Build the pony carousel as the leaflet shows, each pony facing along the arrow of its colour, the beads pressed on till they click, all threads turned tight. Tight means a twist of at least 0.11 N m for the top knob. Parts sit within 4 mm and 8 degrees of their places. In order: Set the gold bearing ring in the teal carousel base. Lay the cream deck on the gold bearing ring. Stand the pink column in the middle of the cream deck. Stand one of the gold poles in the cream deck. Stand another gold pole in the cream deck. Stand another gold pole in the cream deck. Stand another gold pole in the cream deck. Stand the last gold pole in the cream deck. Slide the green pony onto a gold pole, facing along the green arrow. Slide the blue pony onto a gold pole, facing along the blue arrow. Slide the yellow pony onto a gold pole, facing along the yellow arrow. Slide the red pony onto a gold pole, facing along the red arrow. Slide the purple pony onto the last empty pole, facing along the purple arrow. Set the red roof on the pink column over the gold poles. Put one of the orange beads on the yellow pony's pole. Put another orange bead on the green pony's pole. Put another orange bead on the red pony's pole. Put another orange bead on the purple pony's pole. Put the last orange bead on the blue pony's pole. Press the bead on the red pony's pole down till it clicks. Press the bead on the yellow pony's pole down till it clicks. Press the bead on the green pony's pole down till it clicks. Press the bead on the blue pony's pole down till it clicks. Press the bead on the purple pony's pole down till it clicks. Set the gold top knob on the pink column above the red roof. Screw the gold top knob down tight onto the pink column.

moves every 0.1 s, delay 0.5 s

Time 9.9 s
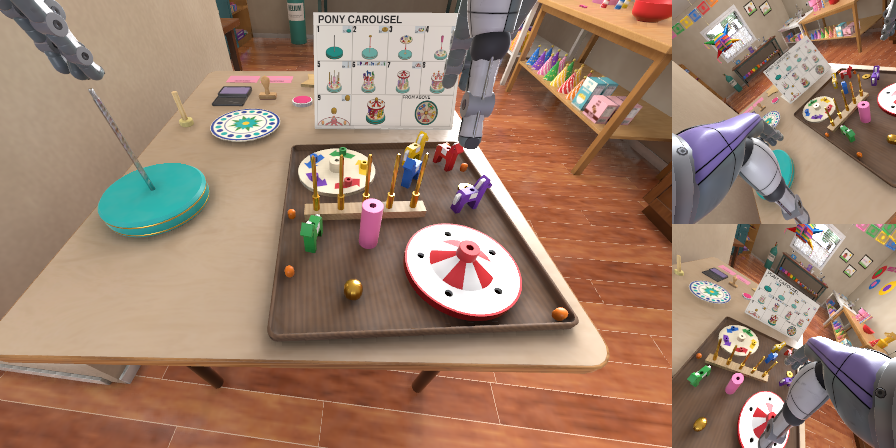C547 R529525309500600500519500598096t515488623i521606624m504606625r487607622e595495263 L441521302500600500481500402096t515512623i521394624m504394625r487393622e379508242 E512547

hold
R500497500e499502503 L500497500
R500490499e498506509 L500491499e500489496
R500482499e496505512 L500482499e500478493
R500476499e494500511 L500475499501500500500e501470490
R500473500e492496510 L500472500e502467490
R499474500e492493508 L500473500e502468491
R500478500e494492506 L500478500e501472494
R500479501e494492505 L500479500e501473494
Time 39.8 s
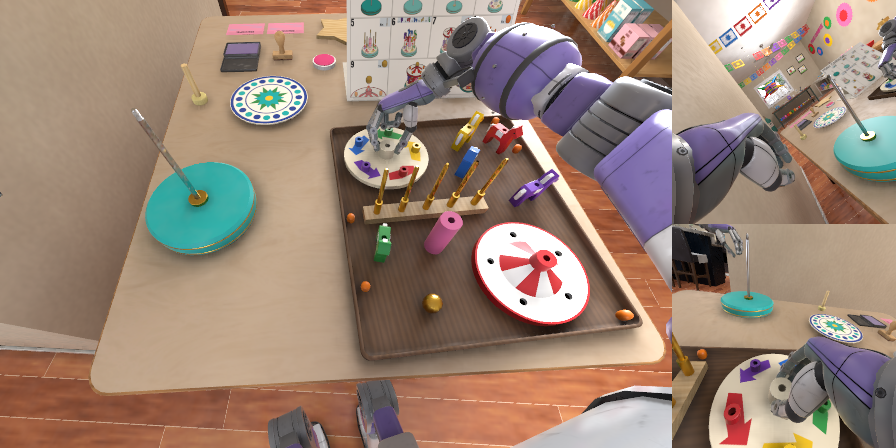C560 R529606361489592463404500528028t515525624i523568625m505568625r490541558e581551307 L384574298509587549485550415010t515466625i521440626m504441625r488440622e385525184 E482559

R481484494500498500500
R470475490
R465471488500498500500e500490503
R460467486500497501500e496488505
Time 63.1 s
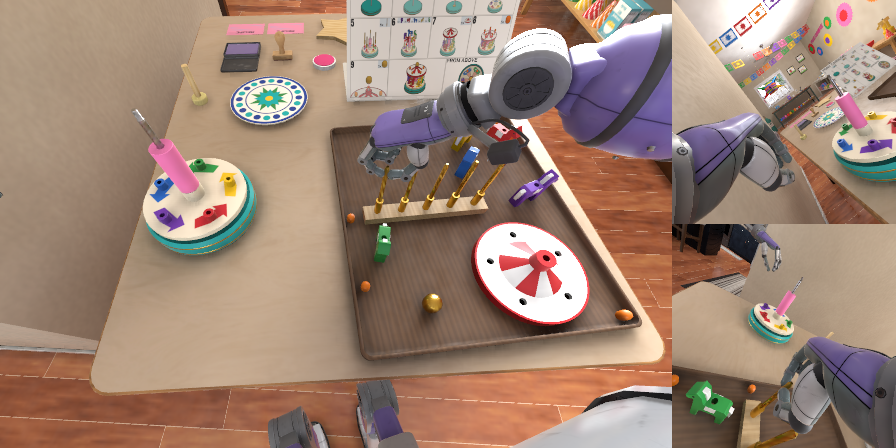C560 R521586323491600503404490528000t518535606i520553608m506543567r490540559e615534283 L384574298509587549485550415010t515466625i521440626m504441625r488440622e385525184 E482559

hold
hold
hold
R489498503500499500500
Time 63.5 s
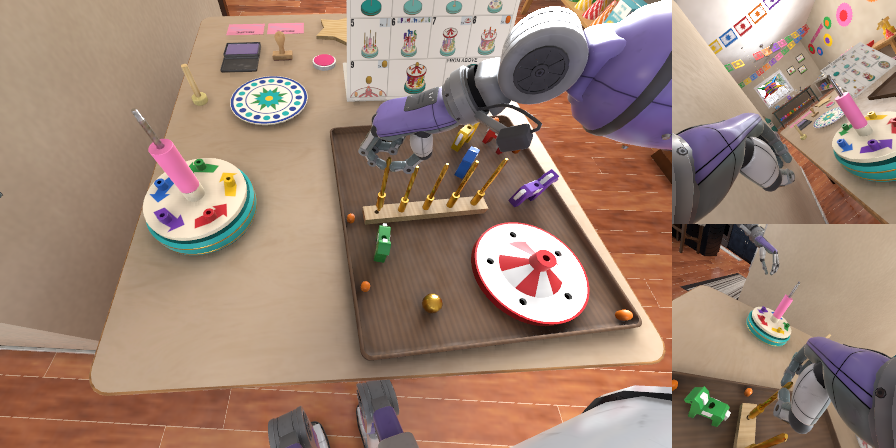C560 R521582323491600503404490528000t517535606i519553608m506544564r490542557e615533283 L384574298509587549485550415010t515466625i521440626m504441625r488440622e385525184 E482559

R477496505500498500500
R464494509500498500500
R458493511500498500500e467508535
R452491511500497500500e461508537
R450491511501497500500e457508535
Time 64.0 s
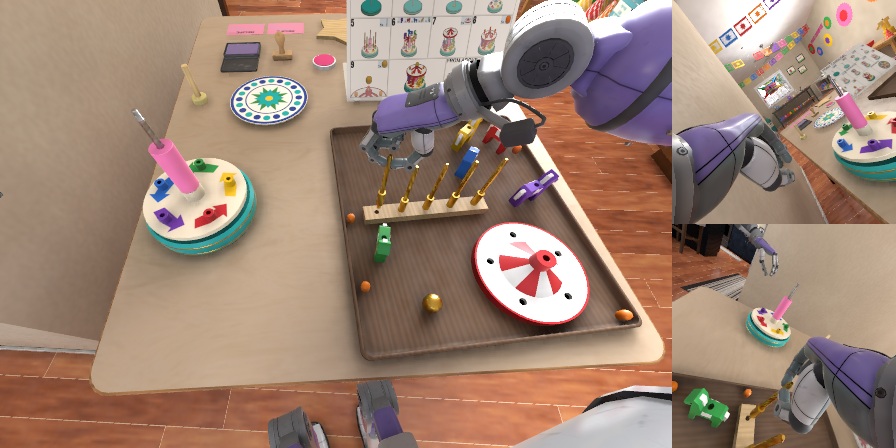C560 R521582323491600503404491528000t517535606i519553608m506544564r490542557e614534285 L384574298509587549485550415010t515466625i521440626m504441625r488440622e385525184 E482559

R447491512501497500500e453507533
R448490513501497500500
R449490512500496501500
R449491512500496501500
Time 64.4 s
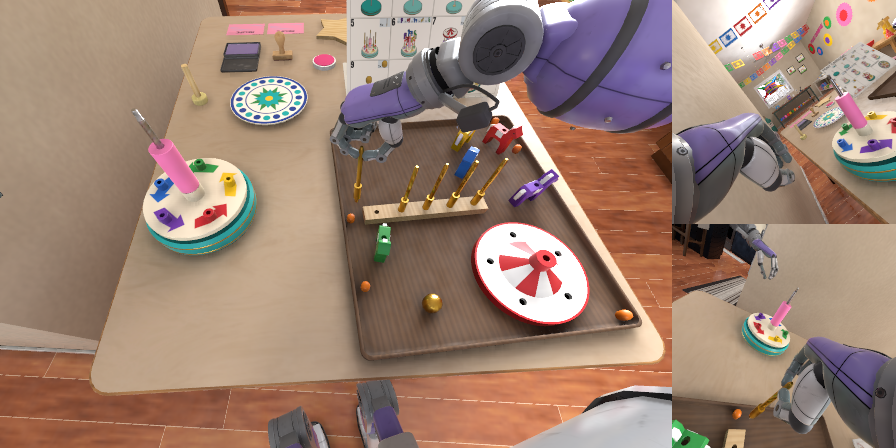C560 R505579326491600502403491524000t517535606i519553608m506544564r490542557e601538298 L384574298509587549485550415010t515466625i521440626m504441625r488440622e385525184 E482559

R449491512501497501500
R448491512501497500500
R449491512501497500500e449492511
R448491512501497501500e446490508
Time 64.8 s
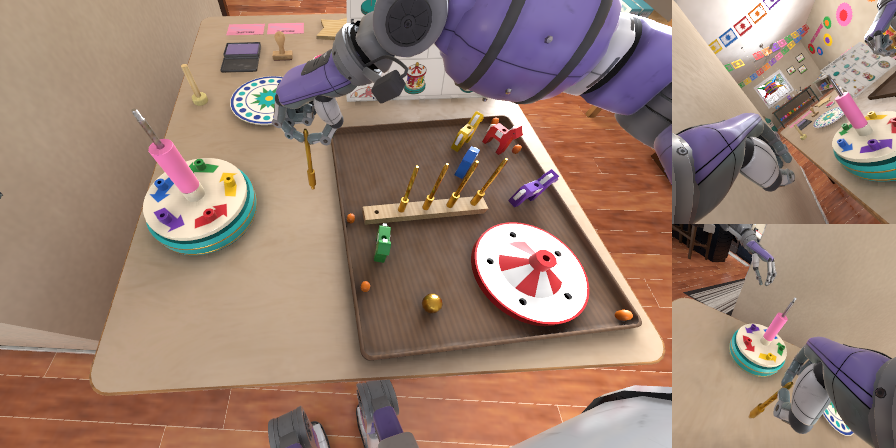C560 R483575331491600502402491520000t517535606i519553608m506544564r490542557e580540311 L384574298509587549485550415010t515466625i521440626m504441625r488440622e385525184 E482559

R449491513501497501500
R449491513501497501500
R454493511500497501500
R461496510
